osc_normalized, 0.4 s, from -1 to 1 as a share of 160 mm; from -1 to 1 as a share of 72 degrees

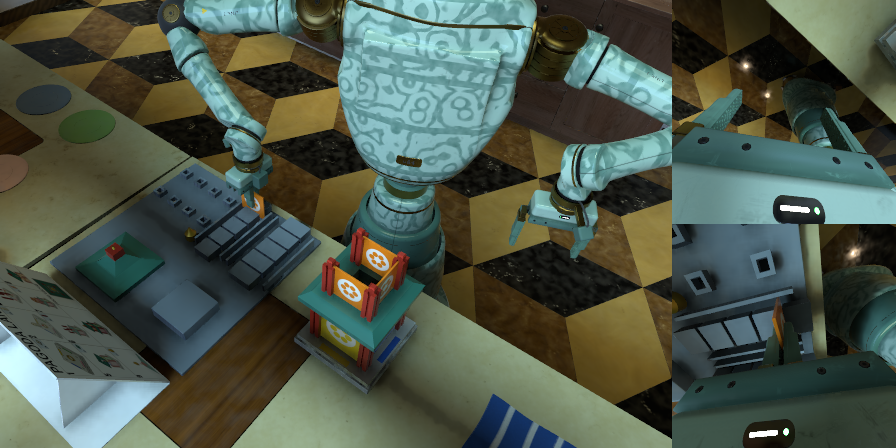R 249 -359 63, 0 0 -100, -91 41 0, 3. L 348 296 218, -1 -1 -100, 0 -100 1, 110. Base. Camera 1108 12 1009, -66 -12 -74, -23 97 5

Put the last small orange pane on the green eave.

[0.120, -0.031, 0.421, 0.000, -0.002, 0.030, 1.00, 0.000, 0.000, 0.000, 0.000, 0.000, 0.000, -1.00, 0.000, 0.000, 0.000]
